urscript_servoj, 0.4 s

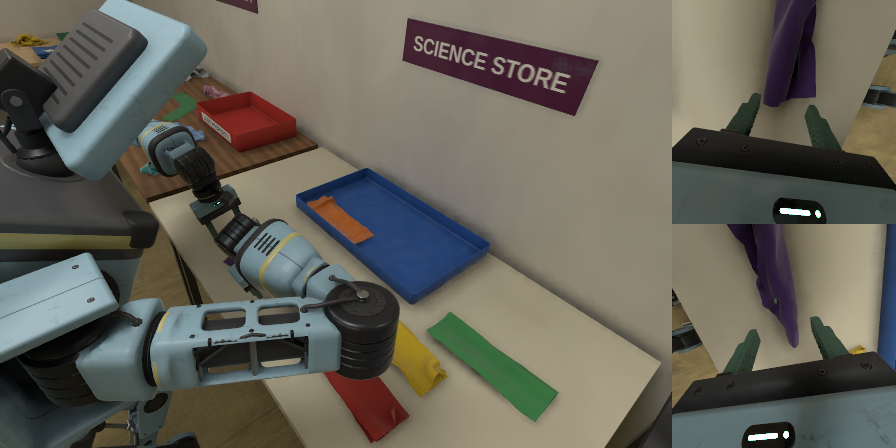R joints 118 39 -100 135 59 -77 13, 415 -99 71, 35 15 -92, 94 -7 34, 70. L joints 113 45 -92 128 73 -73 -11, 431 118 69, 18 -23 -96, -98 8 -21, 62. Torso joints 368. Base. Camera 119 -638 714, 53 58 -62, 75 -66 2
servoj([2.0641, 0.6752, -1.7454, 2.3532, 1.0357, -1.3467, 0.2237]) # right
rq_move(93) # right
servoj([1.9771, 0.7830, -1.6134, 2.2269, 1.2666, -1.2750, -0.1954]) # left
rq_move(112) # left
set_torso([0.368])
set_base([0.000, 0.000, 0.0000])

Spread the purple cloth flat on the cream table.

servoj([2.0640, 0.6753, -1.7448, 2.3516, 1.0389, -1.3460, 0.2208]) # right
servoj([1.9822, 0.7411, -1.6202, 2.2087, 1.3008, -1.3301, -0.1359]) # left
rq_move(119) # left
set_base([0.000, 0.000, -0.0001])
